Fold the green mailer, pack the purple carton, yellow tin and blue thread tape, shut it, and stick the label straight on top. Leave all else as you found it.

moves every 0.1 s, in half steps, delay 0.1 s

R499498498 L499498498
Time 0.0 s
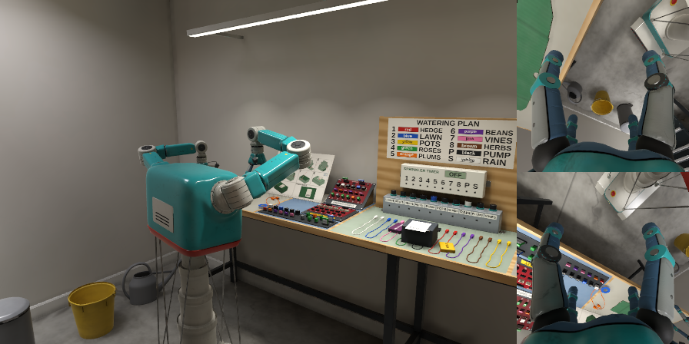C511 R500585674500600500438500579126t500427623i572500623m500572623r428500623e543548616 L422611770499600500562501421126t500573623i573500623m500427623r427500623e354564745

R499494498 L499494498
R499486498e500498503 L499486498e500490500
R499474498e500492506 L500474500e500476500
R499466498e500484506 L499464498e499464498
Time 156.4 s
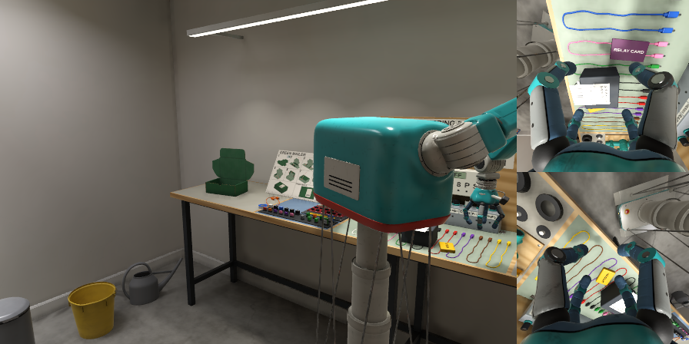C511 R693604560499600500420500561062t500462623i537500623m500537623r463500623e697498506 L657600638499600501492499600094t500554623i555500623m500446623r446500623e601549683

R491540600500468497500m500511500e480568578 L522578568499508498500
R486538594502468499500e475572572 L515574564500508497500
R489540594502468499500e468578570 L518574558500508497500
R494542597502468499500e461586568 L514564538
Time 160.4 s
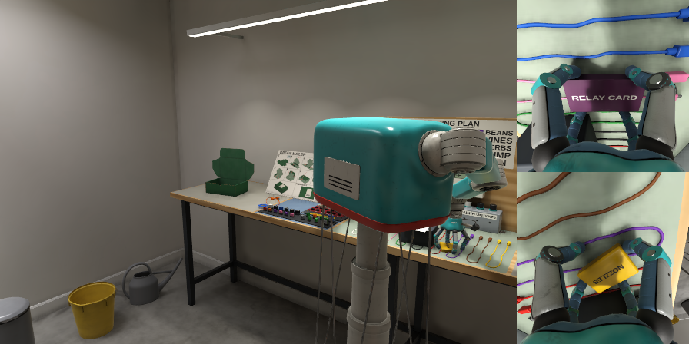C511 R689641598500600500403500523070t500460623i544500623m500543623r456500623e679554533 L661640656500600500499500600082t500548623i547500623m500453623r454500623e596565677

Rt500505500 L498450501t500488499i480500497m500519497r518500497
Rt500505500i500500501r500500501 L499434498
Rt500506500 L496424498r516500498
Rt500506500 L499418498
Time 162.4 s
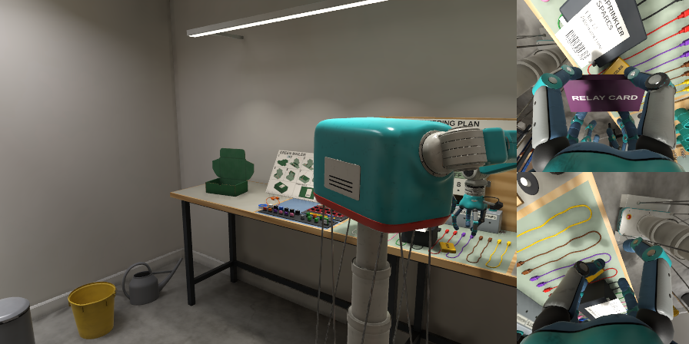C511 R691611567500600500405500532034t500496624i544500624m500544623r455500624e703528503 L677604601500600500542500591078t500547623i545500623m500456623r456500623e633558658

R499476395498508501500t500501500i495500500m500495500r505500500 Lm502517498
R499478395498506501500i495500500m500495500r505500500 Lm502517498
R502478395500506500500 Lm502517498
R501476397500508500500i495500500m500495500r505500500 Lm502517497
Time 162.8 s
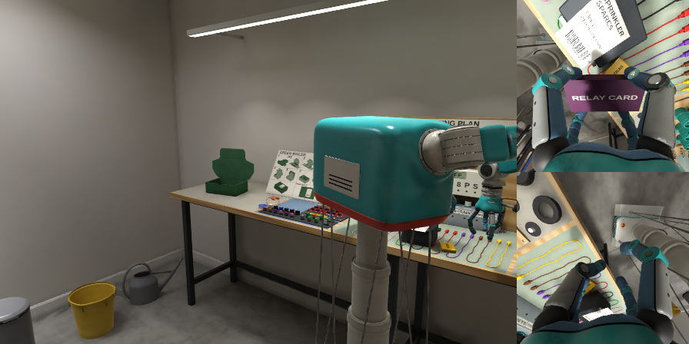C511 R692606543500600500407500537027t500497623i539500623m500538623r461500623e706522481 L677604601500600500542500591078t500547623i545500623m500456623r456500623e633557658

R500478408498508501500i495500500m500495500r505500500 Lm502517497
R499488450i495500500m500495500r505500500 L499496498m502517497
R500496487i495500500m500495500r505500500 Lm502517498
R498498501i495500500m500495500r505500500 Lm502517498
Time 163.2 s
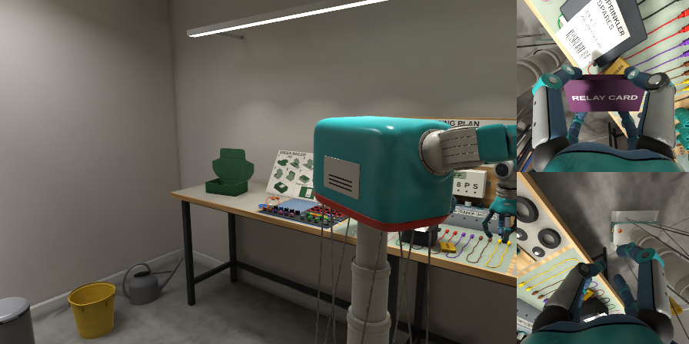C511 R692603528500600500409500541021t500498623i533500623m500532623r467500623e704517463 L677604601500600500541500591078t500547623i545500623m500456623r456500623e633557658

R498498501500500500500i495500500m500495500r505500500 Lm502517497
Ri495500500m500495500r505500500 Lm502517497
Ri495500500m500495500r505500500 Lm502517497
Ri495500500m500495500r505500500 Lm502517497
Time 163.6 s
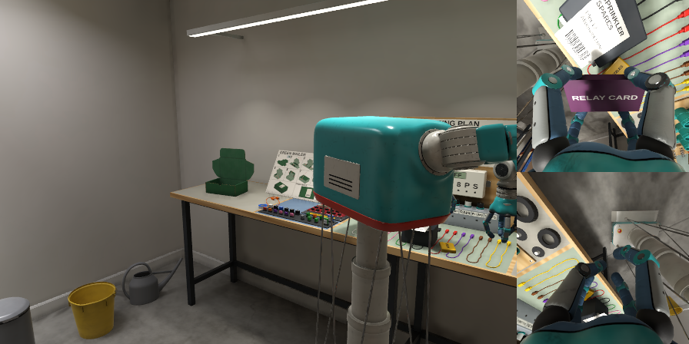C511 R692603528500600500409500541015t500498623i528500623m500527623r472500623e704517463 L677604601500600500541500591078t500547623i545500623m500456623r456500623e633557658

Ri495500500m500495500r505500500 Lm502517497
Ri495500500m500495500r505500500 Lm502517497
Ri495500500m500495500r505500500 Lm503517497
Ri495500500m500495500r506500500 Lm503517497
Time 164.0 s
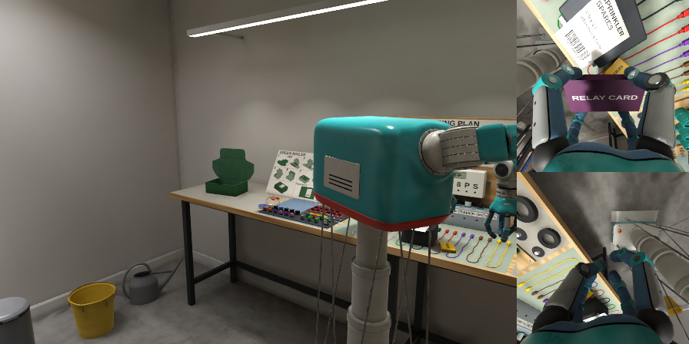C511 R692603528500600500409500541010t500498623i522500623m500521623r478500623e704517463 L677604601500600500541500591078t500547623i545500623m500456623r456500623e633557658

Ri494500500m500495500r506500500 Lm503517497
Ri494500500m500495500r506500500 Lm503517497r516501498
Ri494500500m500495500r506500500 Lm503517497r516501498
Ri494500500m500495500r506500500 Lm503517497r516501498
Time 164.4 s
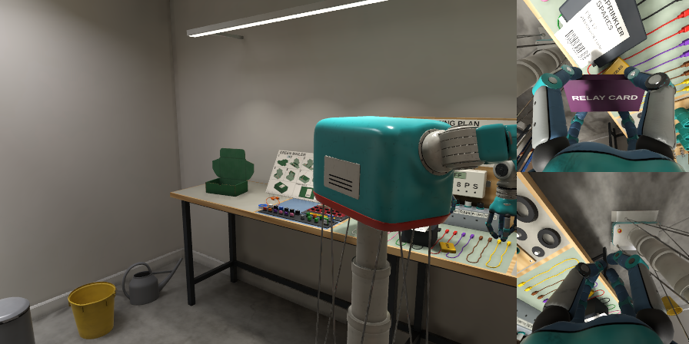C511 R692603528500600500409500541005t500498623i516500624m500515623r484500624e704517463 L677604601500600500541500591078t500547623i545500623m500456623r456500623e633557658

R498500510t500486500i502500500m500502500r498500500 L490496519m503517497r516501498
R497506537500498500500t500479500i512500500m500511500r488500500 L473494558i482501498m503517497r516501498
R496510556500494500500t500473500i520500500m500520500r480500500e509512563 L461492586i482501498m503517497r516501498
R495512565t500476500i525500500m500525500r474500500 L456492599i481501497m503517497r516501497
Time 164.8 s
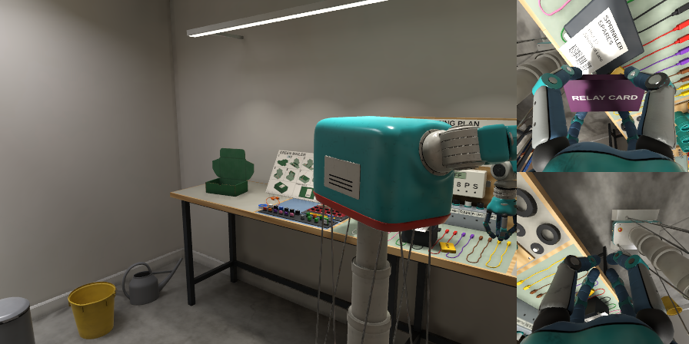C511 R692604534500600500408500540024t500482623i519500624m500519623r481500624e705519467 L673604610500600500541500591078t500547623i545500623m500456623r456500623e629557663

R498512562499496498500t500472500i528500500m500528500r472500500 L455492594i481501497m503517497r516501497
R498512559502494499500t500479499i521500499m500521499r479500499 L458490592i481501497m503517497r516501497
R497512561502494499500t500487499m500513499 L456492593i481501497m503517497r515501498
R495512562500496500500 L457492595503500500500i481501497m503517497r515501498
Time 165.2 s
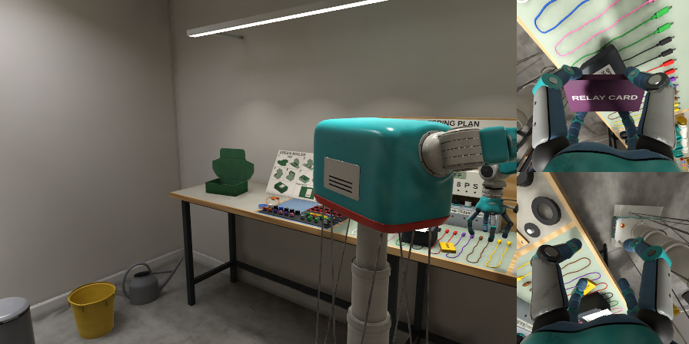C511 R692607547500600500407500536083t500451623i548500624m500547623r452500624e706522481 L664602631500600499541501591078t500547623i545500623m500456623r456500623e611553677

R497512564500496500500 L464492578i481501497m503517497r515501498
R497512561502494499500 L482494537i481501497m503517497r515501498
R498512559502494499500 Li481501497m503517497r515501498
R498512559500494500500e485514563 Li481501497m503517497r515501498
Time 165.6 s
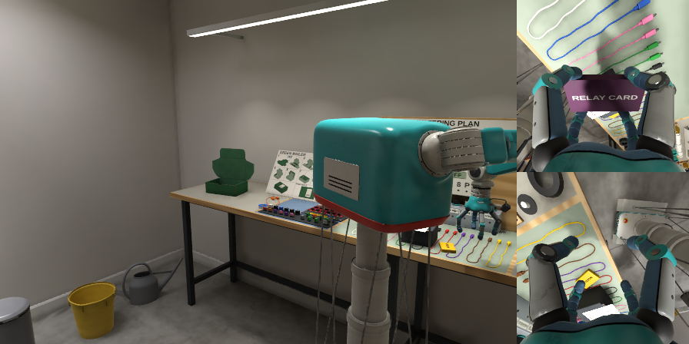C511 R691611562500600500405500533089t500449623i551500623m500551623r449500623e705527494 L658601644500600500541500591078t500547623i545500623m500456623r456500623e598547684

R497512561500496500500 Li481501497m503517497r515501498
R497510564502496499500 Li481501497m503517497r515501498
R495512562502494499500 Li481501497m503517497r515501498
R497512561502494499500 Li481501497m504517497r515501498
